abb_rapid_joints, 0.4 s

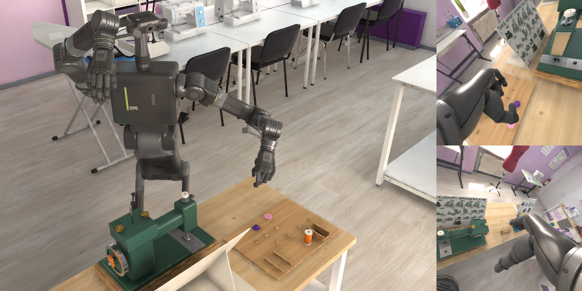R joints 131 2 -79 49 -94 101 -132, 503 9 667, 0 0 -100, 100 0 0, 96, tips 15 -12 123, 21 106 124, 4 106 125, -13 107 122, -28 104 102. L joints -18 56 38 106 77 -77 6, 356 485 224, -2 -31 -95, -100 -8 4, 28, tips 16 -17 107, 16 -77 107, 6 -43 74, -10 -40 66, -21 -39 60. Torso joints 372. Base. Camera 1805 440 1280, -85 -5 -52, -6 100 -1
T_ROB_R: MoveAbsJ [130.6,2.1,-79.0,49.5,-94.4,100.7,-132.3], vmax, fine, tool0;
T_ROB_R: g_MoveTo 96.0;
T_ROB_R: Set_thumb [15.0,-12.1,123.1];
T_ROB_R: Set_index [21.1,105.6,124.2];
T_ROB_R: Set_middle [4.0,106.3,125.3];
T_ROB_R: Set_ring [-12.5,106.7,121.6];
T_ROB_R: Set_little [-28.1,104.4,102.2];
T_ROB_L: MoveAbsJ [-17.8,56.4,37.7,106.2,77.0,-77.1,6.4], vmax, fine, tool0;
T_ROB_L: g_MoveTo 28.1;
T_ROB_L: Set_thumb [16.4,-17.0,106.7];
T_ROB_L: Set_index [16.5,-77.0,107.2];
T_ROB_L: Set_middle [6.0,-43.2,74.0];
T_ROB_L: Set_ring [-9.8,-40.1,65.9];
T_ROB_L: Set_little [-21.4,-38.9,59.5];
Set_torso [372.2];
Set_base [0.0,0.0,0.0];

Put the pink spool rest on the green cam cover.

T_ROB_R: Set_thumb [14.9,-12.0,123.1];
T_ROB_L: MoveAbsJ [-25.2,47.1,38.3,103.9,62.8,-67.6,-1.3], vmax, fine, tool0;
T_ROB_L: g_MoveTo 28.3;
T_ROB_L: Set_thumb [16.3,-16.9,106.7];
T_ROB_L: Set_index [16.4,-77.1,107.2];
T_ROB_L: Set_middle [5.9,-43.2,74.1];
T_ROB_L: Set_ring [-9.9,-40.3,65.6];
T_ROB_L: Set_little [-20.8,-38.9,58.8];
Set_base [0.1,-0.1,0.0];
